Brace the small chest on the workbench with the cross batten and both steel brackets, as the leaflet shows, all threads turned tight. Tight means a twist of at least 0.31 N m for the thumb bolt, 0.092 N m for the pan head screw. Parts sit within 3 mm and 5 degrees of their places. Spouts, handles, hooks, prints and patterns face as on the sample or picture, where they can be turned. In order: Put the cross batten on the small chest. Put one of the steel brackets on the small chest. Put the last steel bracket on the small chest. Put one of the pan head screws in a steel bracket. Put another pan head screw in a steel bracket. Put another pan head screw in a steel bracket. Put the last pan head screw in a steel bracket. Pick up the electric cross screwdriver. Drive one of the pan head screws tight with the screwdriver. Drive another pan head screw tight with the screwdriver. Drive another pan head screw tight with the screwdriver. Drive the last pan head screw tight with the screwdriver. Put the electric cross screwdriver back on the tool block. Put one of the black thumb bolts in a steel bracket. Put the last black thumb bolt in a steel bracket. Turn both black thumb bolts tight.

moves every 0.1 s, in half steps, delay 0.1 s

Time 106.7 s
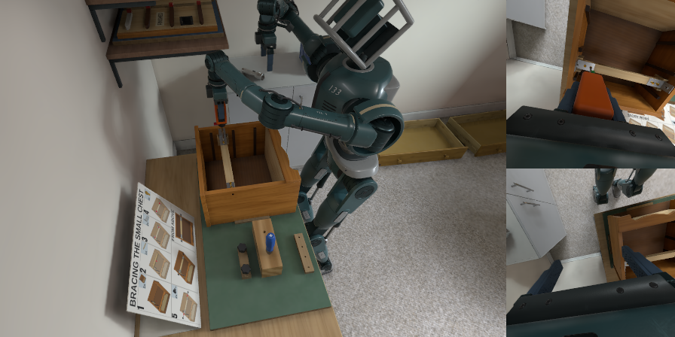C548 R513660537500600499516499401110e535636603 L468686486499600500519501402042e515637427

L500510500
hold
L498510500
hold
L498510500
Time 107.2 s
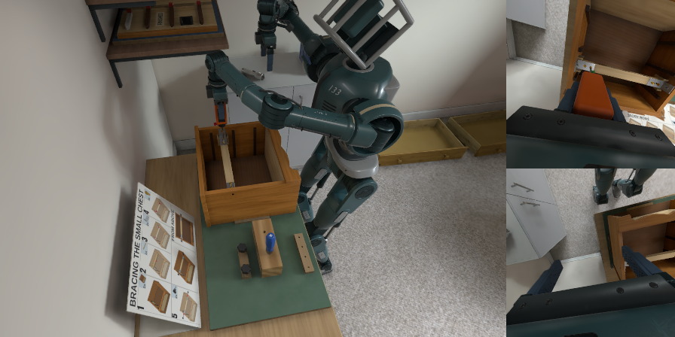C548 R513660537500600499516499401110e535636603 L469686486499600500519501402042e515637427

L500510500
L500510500
hold
L498510500
hold
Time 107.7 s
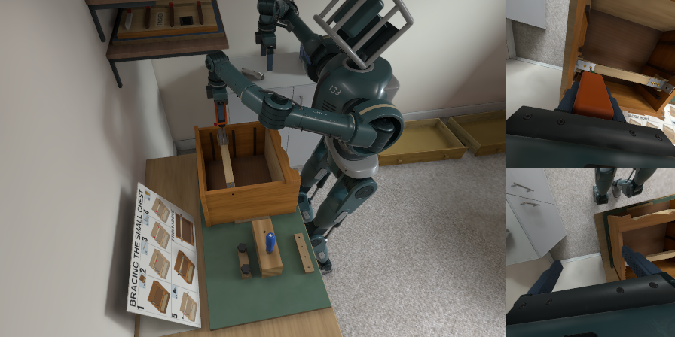C548 R513660537500600499516499401110e535636603 L469687486499600500519501402042e515637427

hold
hold
hold
hold
hold
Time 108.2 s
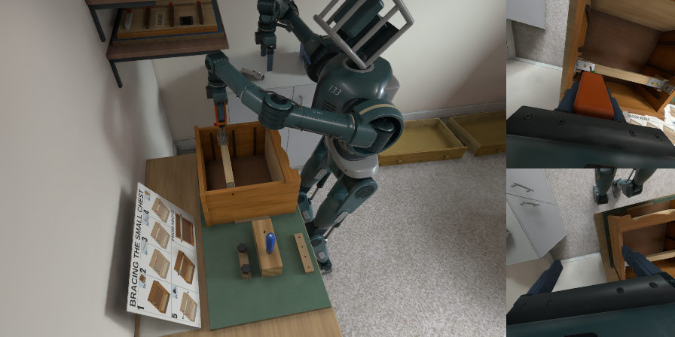C548 R513660537500600499516499401110e535636603 L468687486499600500519501402042e515637427

hold
hold
hold
hold
hold
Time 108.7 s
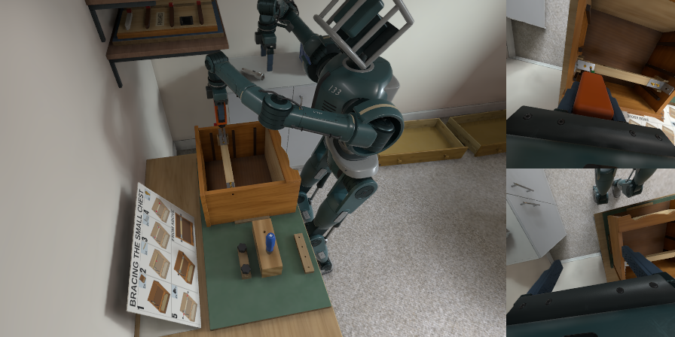C548 R513660537500600499516499401110e535636603 L468687486499600500521501402042e515637427

hold
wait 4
L500504500500502500500
L500500500500500500500
L500498500500496500500
L500496500500490500500
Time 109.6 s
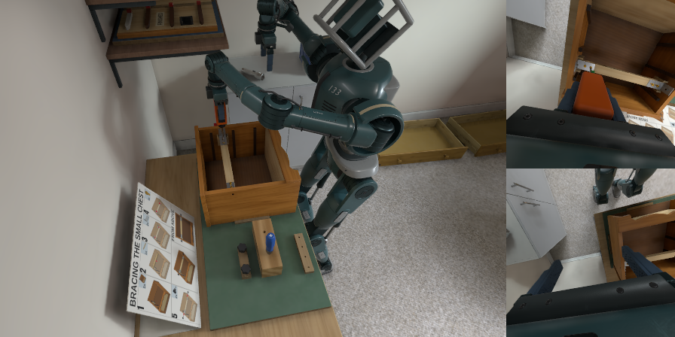C548 R513660537500600499516499401110e535636603 L468687486499600500521501402042e515637427

L500496500500484500500
L500496500500478500500
L500496500500480500500
L500494500500486500500
L502486500
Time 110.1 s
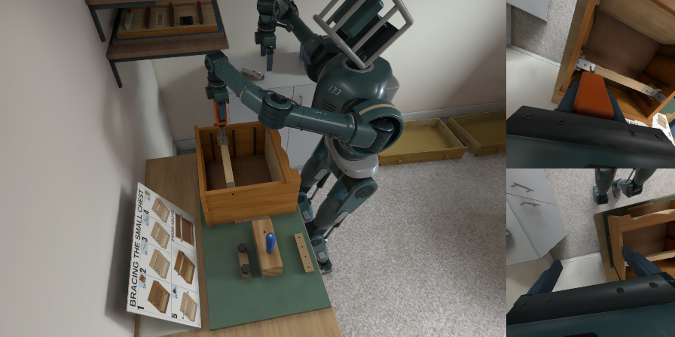C548 R513660537500600499516499401110e535636603 L468687486499600500535500406042e515637427

L502474498
L504458482500504502500
L507448461500510500500
L513450429500510500500
L518458404500508500500
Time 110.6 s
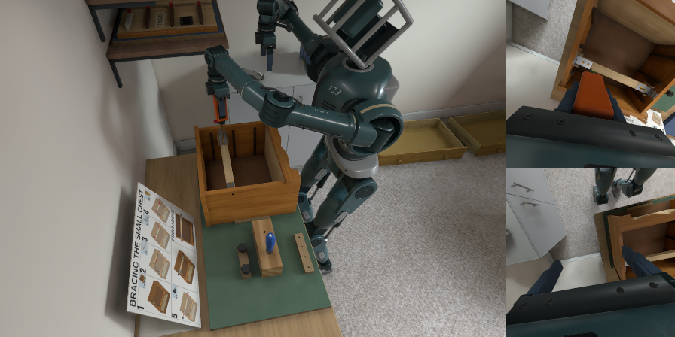C548 R513660537500600499516499401110e535636603 L469679482499600500535500406042e516633424

L520468390500506500500e521480396
L520474388500506498500e529484399
L520480388500506498500
L518486387500508500500
L519498385500510500500
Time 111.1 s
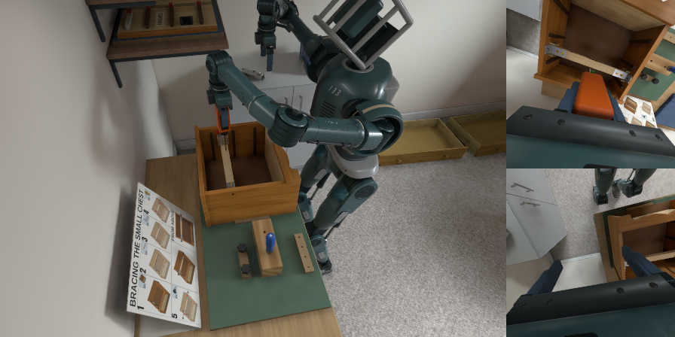C548 R513660537501600499516499401110e535636603 L474671455499600501529501404042e522629398

L518510391498510500500
L515526415498510498500
L509538443500508500500
L504542472500506500500
L501534490
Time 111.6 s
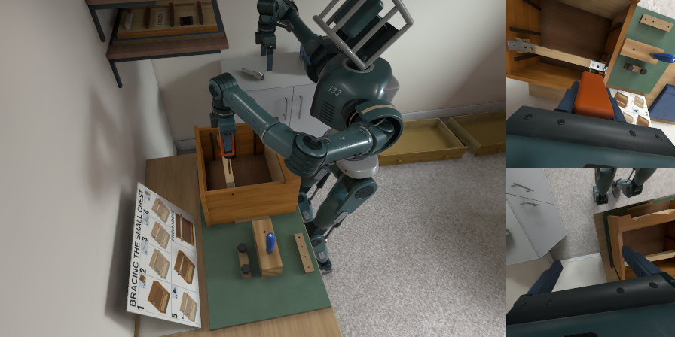C548 R513660537500600499516499401110e535636603 L478676431499600501520501402042e531634378

L500520500
L500508502
hold
hold
hold
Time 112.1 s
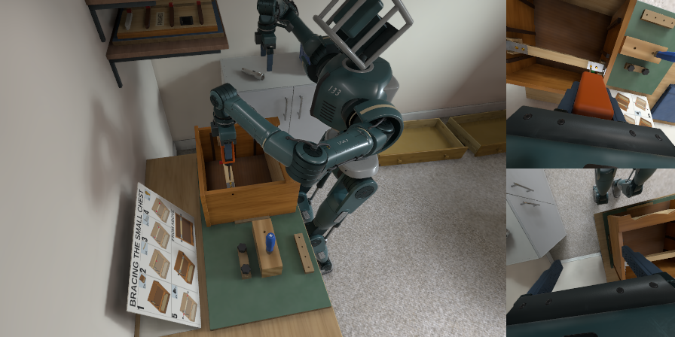C548 R513660537500600499516499401110e535636603 L478681429499600500519501402042e531637377

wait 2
L500508500
L500518500
L500524500
L500520500e500502498
L500512500
hold
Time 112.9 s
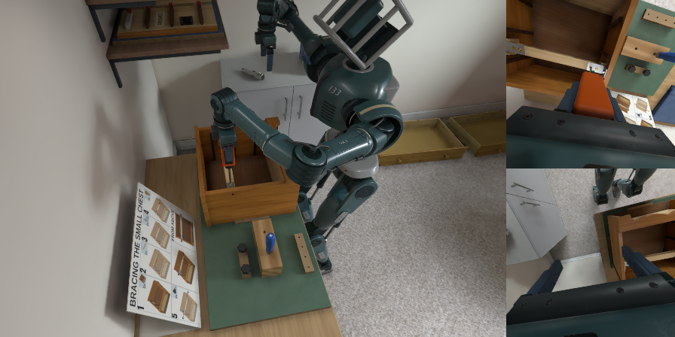C548 R513660537500600499516499401110e535636603 L479685429499600500519500402042e531638376

L498512500
hold
L498512500
hold
L498512500
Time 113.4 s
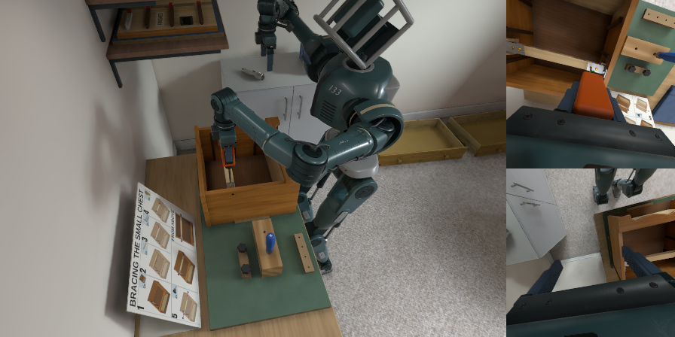C548 R513660537500600499516499401110e535636603 L479685430499600500519500402042e531637376

hold
L500512500
hold
L498512500
L498512500
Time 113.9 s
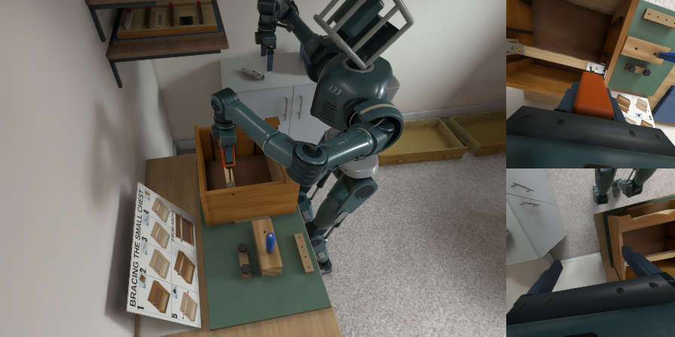C548 R513660537500600499516499401110e535636603 L479685430499600500519500402042e531637376

hold
L500512500
hold
L498514500
hold
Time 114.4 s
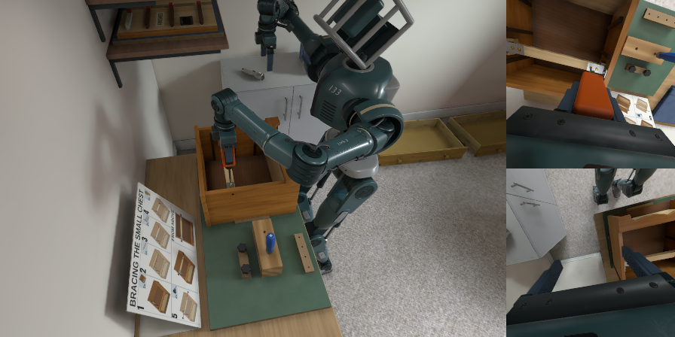C548 R513660537500600499516499401110e535636603 L479686430499600500519500402042e531638376

hold
hold
hold
L500512500
hold
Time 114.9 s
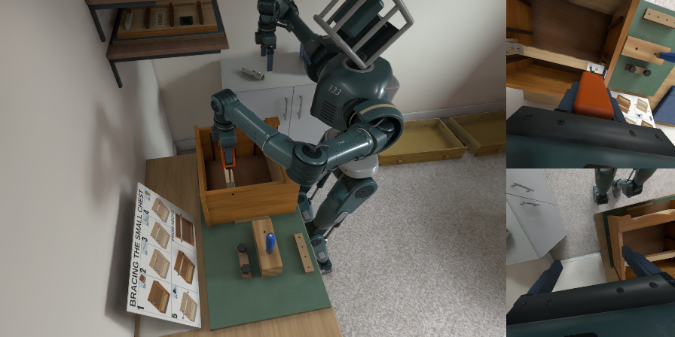C548 R513660537500600499516499401110e535636603 L479686430499600500519500402042e531638376

L498512500
L498512500
hold
L498512500
hold
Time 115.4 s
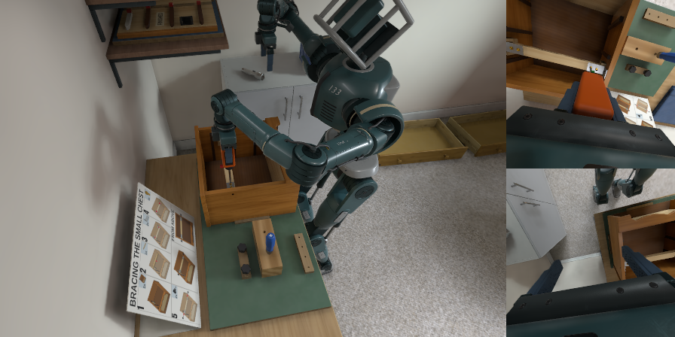C548 R513660537500600499516499401110e535636603 L479686430499600500519500402042e531638376

L498512500
hold
L500512500
hold
hold
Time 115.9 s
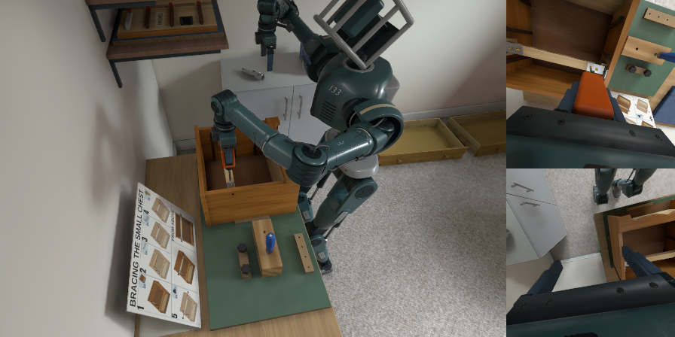C548 R513660537500600499516499401110e535636603 L479687430499600500519500402042e531638376

hold
L498510500
hold
hold
L500510500500500500500
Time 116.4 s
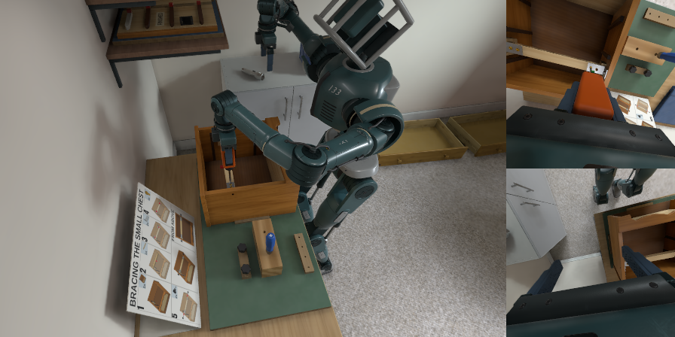C548 R513660537500600499516499401110e535636603 L479687430499600500519500402042e531638376

hold
hold
hold
hold
hold
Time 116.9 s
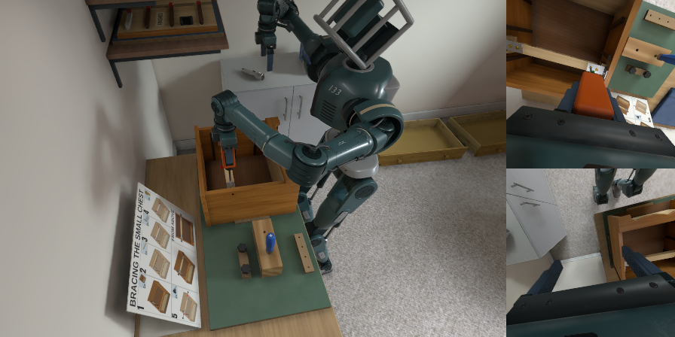C548 R513660537500600499516499401110e535636603 L479687430499600500522500402042e531638376

L498508500
L500504500500502500500
L500498500500498500500
L500496500500492500500
L500496500500484500500
L502496500500478502500
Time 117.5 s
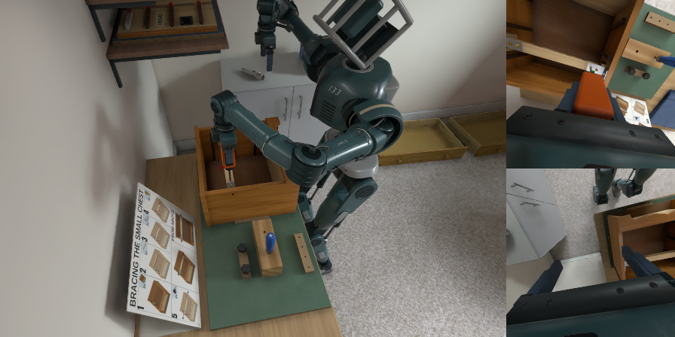C548 R513660537501600499516499401110e535636603 L478687429499600500525500403042e531638376

L502494500500478500500
L500484500500486500500
L498474500500498500500
L501472492500510500500
L504480484500520500500
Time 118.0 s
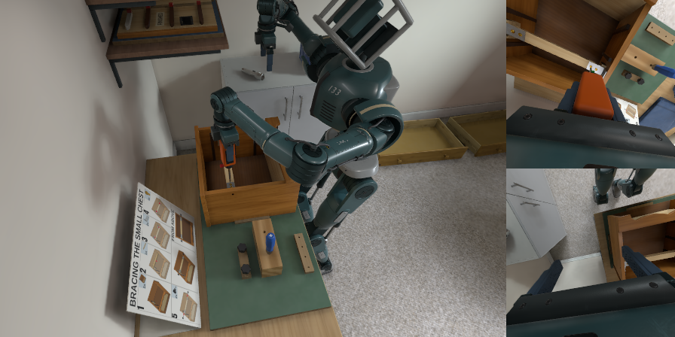C548 R513660537500600499516499401110e535636603 L478684429499600500536500407042e531637376

L503490476500524500500
L503502476500522500500
L504514486500514500500
L503520494500506500500
L500518500
